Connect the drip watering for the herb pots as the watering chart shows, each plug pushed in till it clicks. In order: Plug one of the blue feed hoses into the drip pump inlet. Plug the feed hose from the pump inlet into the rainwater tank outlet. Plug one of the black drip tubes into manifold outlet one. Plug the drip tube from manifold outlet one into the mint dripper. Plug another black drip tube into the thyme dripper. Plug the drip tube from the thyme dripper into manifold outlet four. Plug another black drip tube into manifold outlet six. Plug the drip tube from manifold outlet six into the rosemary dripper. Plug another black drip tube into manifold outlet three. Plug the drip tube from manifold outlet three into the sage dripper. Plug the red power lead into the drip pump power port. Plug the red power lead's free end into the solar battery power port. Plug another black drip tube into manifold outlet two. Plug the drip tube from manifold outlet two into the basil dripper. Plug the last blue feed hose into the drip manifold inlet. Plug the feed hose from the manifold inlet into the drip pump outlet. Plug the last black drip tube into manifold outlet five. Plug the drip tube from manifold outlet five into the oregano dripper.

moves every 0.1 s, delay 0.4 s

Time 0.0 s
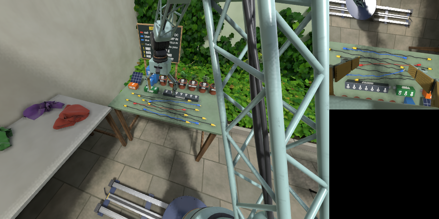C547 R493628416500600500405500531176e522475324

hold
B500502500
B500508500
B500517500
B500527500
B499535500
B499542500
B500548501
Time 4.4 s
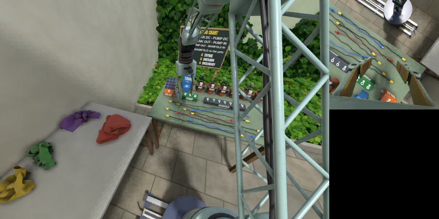C547 R545635421511599488403508478089e543482336

R552508506496482494500
R551508506496482495476
R551508505495482495500
R551508506495481494486
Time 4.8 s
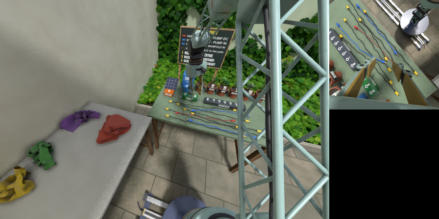C547 R567639424520597485413511452057e552487342

R551508507496481494500
R552507507496482494500
R553509507496482494500
R553509507496482495500
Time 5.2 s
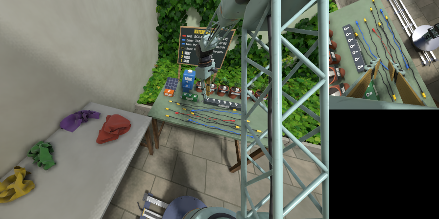C547 R590642426529594484430509429026e560491345

R553508506496482495500
R554509506497482495500
R553510507497483495500
R552510506497483495500
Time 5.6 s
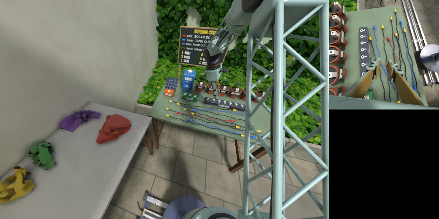C547 R613646429538592486452507413026e569495349

R550517507497484495500
R545523505498486495500
R530525503499491496500
R515521501500495497500
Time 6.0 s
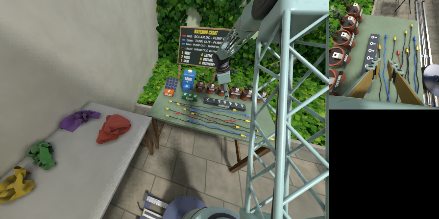C547 R636650431544589490475502403026e579500350

R505515501
R501509500
R500505500
hold
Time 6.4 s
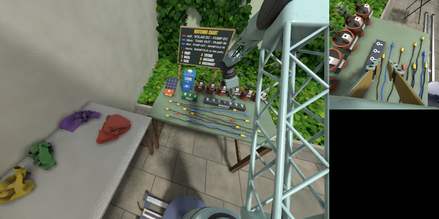C547 R650660432549587493489499401026e587507354

hold
R500500500
hold
hold
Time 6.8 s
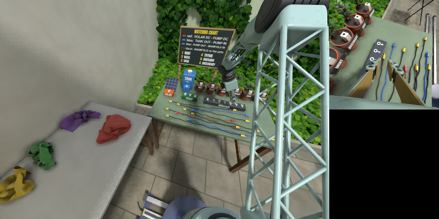C547 R650663432550587494490499401026e587508355

R495500501500505500500
R489499501499511500500
R485499501498516500500
R485499500497518500500
R484500501497519500500
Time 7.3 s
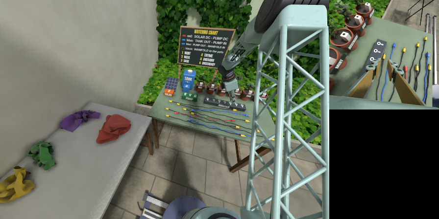C547 R650663432550587494489500401026e587508355

R484501501496519500500
R485499500496519500500
R486500500497519500500
R487500500497518499500
